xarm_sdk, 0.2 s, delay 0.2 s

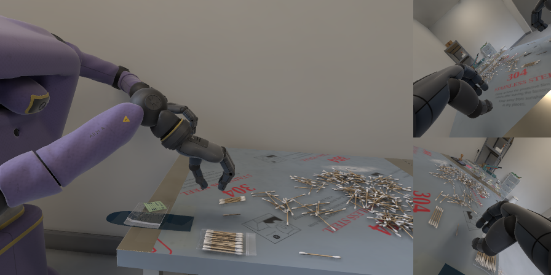R 711 -82 96, 15 15 -98, 99 0 15, 21, tips 16 22 105, 26 59 107, 7 59 107. L 599 247 123, 46 -10 -88, -87 16 -47, 21, tips 17 -22 105, 26 -58 107, 7 -58 107. Camera 751 -665 332, -9 97 -24, 99 11 4
right.set_servo_cartesian([710.8, -82.1, 95.6, 171.3, -8.4, 91.2])
right.set_gripper_position(218)
right.move_thumb(16.4, 21.8, 105.2)
right.move_index(26.3, 58.6, 106.7)
right.move_middle(7.2, 58.6, 106.7)
left.set_servo_cartesian([598.6, 247.2, 122.5, -151.9, -0.8, -100.6])
left.set_gripper_position(215)
left.move_thumb(16.7, -22.0, 105.5)
left.move_index(26.3, -58.5, 106.8)
left.move_middle(7.2, -58.5, 106.8)

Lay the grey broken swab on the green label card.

right.set_servo_cartesian([712.7, -80.8, 94.2, 171.8, -7.7, 91.1])
right.set_gripper_position(215)
right.move_thumb(16.3, 21.6, 105.2)
right.move_index(26.3, 58.1, 106.2)
right.move_middle(7.2, 58.1, 106.2)
left.set_servo_cartesian([600.1, 250.4, 121.4, -152.2, -0.7, -100.9])
left.set_gripper_position(214)
left.move_thumb(16.7, -21.9, 105.2)
left.move_index(26.3, -58.2, 106.6)
left.move_middle(7.2, -58.7, 107.0)
